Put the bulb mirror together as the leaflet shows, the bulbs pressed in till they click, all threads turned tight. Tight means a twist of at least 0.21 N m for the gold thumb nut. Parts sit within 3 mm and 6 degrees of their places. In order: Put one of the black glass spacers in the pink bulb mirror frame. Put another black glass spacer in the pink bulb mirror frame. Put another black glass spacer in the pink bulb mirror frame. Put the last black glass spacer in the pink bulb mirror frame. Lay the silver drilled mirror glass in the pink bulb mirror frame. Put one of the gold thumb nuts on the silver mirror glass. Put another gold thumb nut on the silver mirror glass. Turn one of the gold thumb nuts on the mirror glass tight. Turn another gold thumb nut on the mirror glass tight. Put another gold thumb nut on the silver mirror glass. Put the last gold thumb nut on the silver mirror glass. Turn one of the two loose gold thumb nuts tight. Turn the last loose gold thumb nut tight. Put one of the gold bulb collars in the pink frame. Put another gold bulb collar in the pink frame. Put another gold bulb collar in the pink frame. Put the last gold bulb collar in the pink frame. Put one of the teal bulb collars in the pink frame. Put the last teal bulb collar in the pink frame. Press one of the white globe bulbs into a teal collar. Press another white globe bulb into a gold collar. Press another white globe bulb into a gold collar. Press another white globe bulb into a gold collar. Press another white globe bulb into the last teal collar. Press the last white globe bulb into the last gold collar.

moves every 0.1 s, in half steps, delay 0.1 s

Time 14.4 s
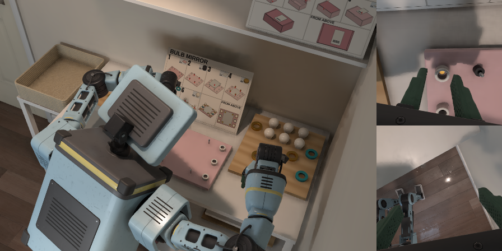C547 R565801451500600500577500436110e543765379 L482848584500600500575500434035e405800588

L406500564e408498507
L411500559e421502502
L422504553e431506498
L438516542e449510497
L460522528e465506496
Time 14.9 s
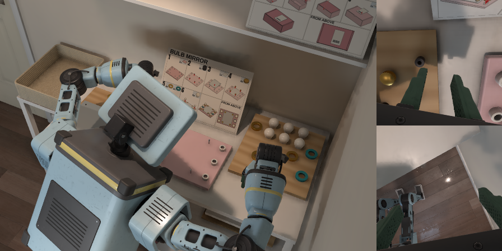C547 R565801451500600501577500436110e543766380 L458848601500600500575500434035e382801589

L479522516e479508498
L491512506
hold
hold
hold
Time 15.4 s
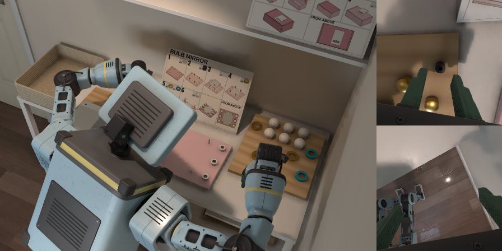C547 R565801451500600500577500436110e543766380 L452852605500600500575500434035e377803589

L502522500
L502544500
L502550498
L500542500
L500526500
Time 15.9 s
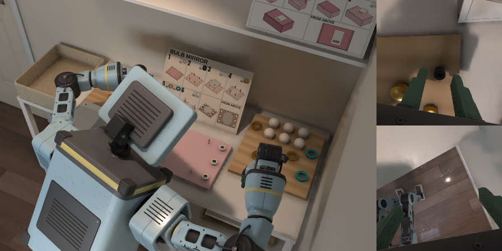C547 R565801451500600500577500436110e543766380 L453859604500600500575500434035e377806589

hold
hold
hold
L500500500500500500465
hold
hold
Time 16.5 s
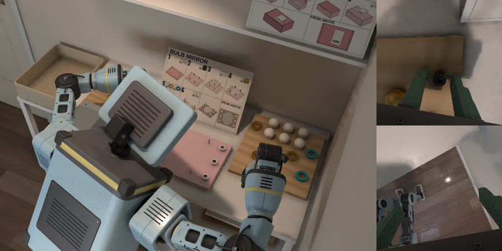C547 R565801451500600500577500436110e543766380 L453862604500600500575500434027e377807589

hold
hold
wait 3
L500488500
L502464498
L511442484500498500500
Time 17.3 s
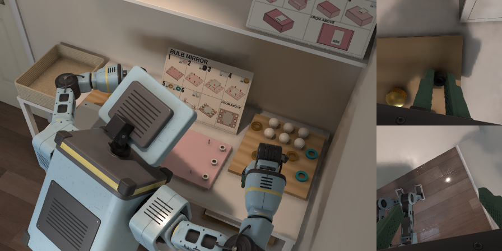C547 R565801451500600500577500436110e543766380 L453860604500600500575500434016e377807589

L526430463500494500500e523466502
L543442435500492502500e539470503
L559468410500492502500e551480503
L568492396500492500500e569492502
L570498396500492498500e575494499
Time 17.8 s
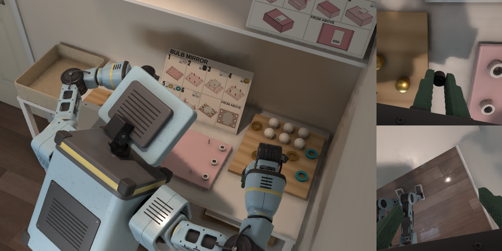C547 R565801451501600500577500436110e543766380 L463847588499600501579501439016e385801590

L572500393498492498500e582496495
L572498393498492500500e589490488
L572500393500492500500
L572500393500490498500
L570504392498490498500
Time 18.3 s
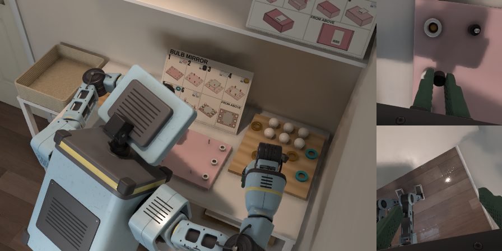C547 R565801451500600500577500436110e543765379 L482847559499600501584501446016e408798587

L570498396500492498500e598490460
L570500396500492500500e597488452
L570498394500492500500e599494441
L565500401500492498500e587492439
L559504410500492498500
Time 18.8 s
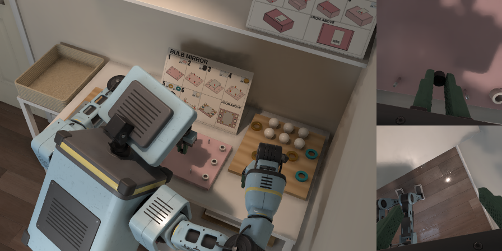C547 R565801451501600500577500436110e543766380 L501847530499600501588501453016e435797575

L546510429
L533518449498496498500
L519518472
L506510491
hold
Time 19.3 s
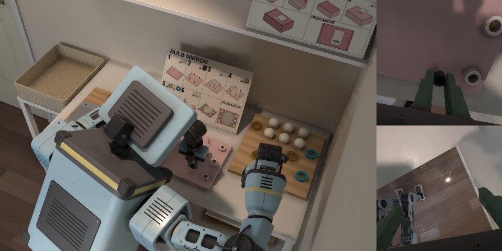C547 R565801451500600500577500436110e543766380 L511850516500600500590500457016e449798563

hold
hold
L491504498
L485508497
L487512498
L496516499
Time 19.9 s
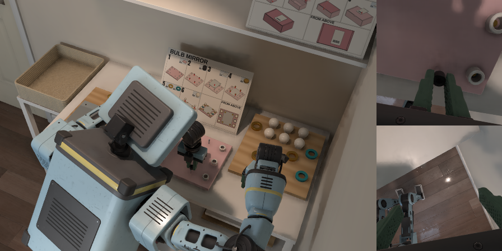C547 R565801451500600500577500436110e543766380 L509851516500600500590500457016e448799564

L500520500
L500522500
L500522502
L500522502
L500518500
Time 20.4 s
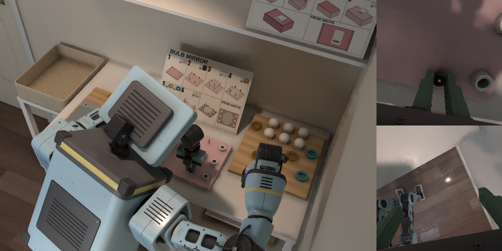C547 R565801451500600500577500436110e543766380 L508857515500600500590500457016e448802564

L500514500
hold
hold
hold
L500500500502500500520
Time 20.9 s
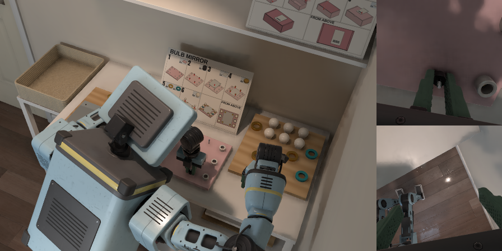C547 R565801451500600500577500436110e543766380 L509859515500600500590500457016e448804564

hold
hold
hold
L498488500
L494466503
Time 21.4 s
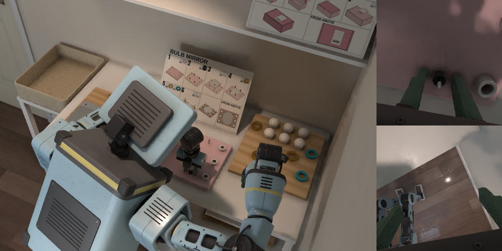C547 R565801451500600500577500436110e543766380 L508859516500600501590500457036e448803564

L482450515500490500500e482470515
L459444534498474500500e459460534
L437456554498462500500
L421478569500456500500
L412496575500454500500
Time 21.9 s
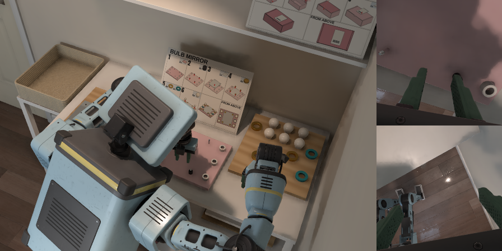C547 R565801451500600501577500436110e543766380 L498847525500600500597500476036e440796571

L408500578500454500500
L407500578500454502500e391500550
L408500578498454502500e388500541
L408500578500454500500e384500531
L408500578500454500500e382502522
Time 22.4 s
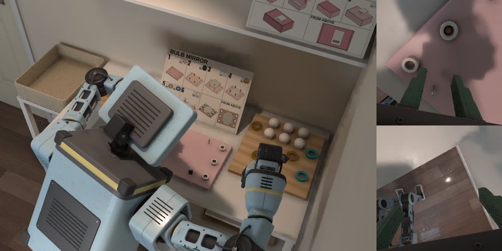C547 R565801451500600501577500436110e543766380 L473847546500600500598500520036e411797586

L408500578500452502500e379504514
L408500578500454502500e379506504
L408500578500454500500e379510494
L408500578500454500500e383510485
L408500578500454500500e390510475
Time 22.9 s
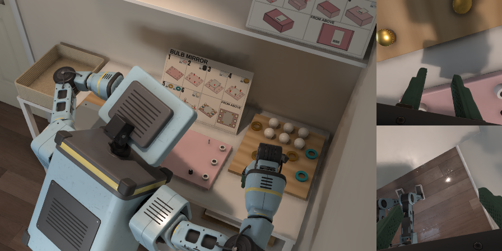C547 R565801451500600501577500436110e543766380 L448847567500600500580499560036e377798589

L408498578500454500500e395508468
L414502573500456502500
L422506565500462502500
L440512552500470500500
L460522536500478500500
